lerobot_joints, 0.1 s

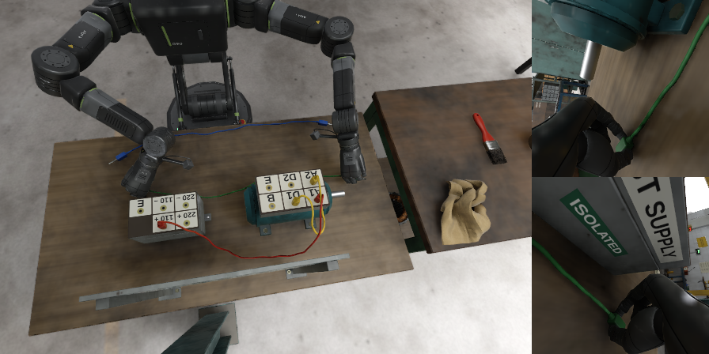R joints 122 19 -119 82 -111 91 -104, 633 -205 795, -20 -46 -87, 92 -39 0, 4, tips 15 33 124, 16 59 126, 6 44 68, -10 40 60, -21 40 54. L joints 113 60 -105 72 66 -46 0, 688 514 796, 13 48 -87, -97 26 0, 4, tips 15 -32 124, 16 -58 125, 6 -43 69, -10 -40 61, -21 -40 56. Torso joints 125. Base. Camera 961 112 1647, -34 11 -93, 15 99 6
{"right_j1.pos": 122.2, "right_j2.pos": 18.8, "right_j3.pos": -119.3, "right_j4.pos": 81.9, "right_j5.pos": -111.5, "right_j6.pos": 90.8, "right_j7.pos": -104.4, "right_grip.pos": 4, "right_thumb_x.pos": 15.0, "right_thumb_y.pos": 32.8, "right_thumb_z.pos": 124.1, "right_index_x.pos": 15.7, "right_index_y.pos": 58.6, "right_index_z.pos": 125.6, "right_middle_x.pos": 6.3, "right_middle_y.pos": 44.2, "right_middle_z.pos": 67.7, "right_ring_x.pos": -9.8, "right_ring_y.pos": 40.4, "right_ring_z.pos": 59.7, "right_little_x.pos": -21.3, "right_little_y.pos": 39.6, "right_little_z.pos": 54.2, "left_j1.pos": 112.9, "left_j2.pos": 59.9, "left_j3.pos": -104.8, "left_j4.pos": 71.9, "left_j5.pos": 66.2, "left_j6.pos": -45.5, "left_j7.pos": -0.1, "left_grip.pos": 4, "left_thumb_x.pos": 15.1, "left_thumb_y.pos": -31.9, "left_thumb_z.pos": 124.2, "left_index_x.pos": 16.2, "left_index_y.pos": -58.3, "left_index_z.pos": 125.4, "left_middle_x.pos": 6.5, "left_middle_y.pos": -43.4, "left_middle_z.pos": 69.4, "left_ring_x.pos": -10.1, "left_ring_y.pos": -40.3, "left_ring_z.pos": 61.4, "left_little_x.pos": -21.0, "left_little_y.pos": -40.2, "left_little_z.pos": 55.6, "t1.pos": 124.8, "forward.pos": 0.0, "left.pos": 0.0, "turn_left.pos": 0.0}

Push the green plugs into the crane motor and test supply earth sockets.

{"right_j1.pos": 124.9, "right_j2.pos": 21.3, "right_j3.pos": -117.6, "right_j4.pos": 86.1, "right_j5.pos": -111.1, "right_j6.pos": 91.9, "right_j7.pos": -99.9, "right_grip.pos": 0, "right_thumb_x.pos": 16.0, "right_thumb_y.pos": 43.8, "right_thumb_z.pos": 121.1, "right_index_x.pos": 17.7, "right_index_y.pos": 47.6, "right_index_z.pos": 121.6, "right_middle_x.pos": 6.3, "right_middle_y.pos": 44.2, "right_middle_z.pos": 64.7, "right_ring_x.pos": -9.8, "right_ring_y.pos": 41.5, "right_ring_z.pos": 56.7, "right_little_x.pos": -21.3, "right_little_y.pos": 40.6, "right_little_z.pos": 52.2, "left_j1.pos": 116.0, "left_j2.pos": 61.8, "left_j3.pos": -102.7, "left_j4.pos": 75.8, "left_j5.pos": 65.7, "left_j6.pos": -49.9, "left_j7.pos": 3.6, "left_grip.pos": 0, "left_thumb_x.pos": 16.1, "left_thumb_y.pos": -37.2, "left_thumb_z.pos": 123.2, "left_index_x.pos": 16.8, "left_index_y.pos": -52.0, "left_index_z.pos": 123.5, "left_middle_x.pos": 6.5, "left_middle_y.pos": -43.4, "left_middle_z.pos": 66.4, "left_ring_x.pos": -10.1, "left_ring_y.pos": -41.3, "left_ring_z.pos": 58.4, "left_little_x.pos": -21.1, "left_little_y.pos": -39.7, "left_little_z.pos": 54.5, "t1.pos": 124.9, "forward.pos": 0.1, "left.pos": 0.0, "turn_left.pos": 0.0}
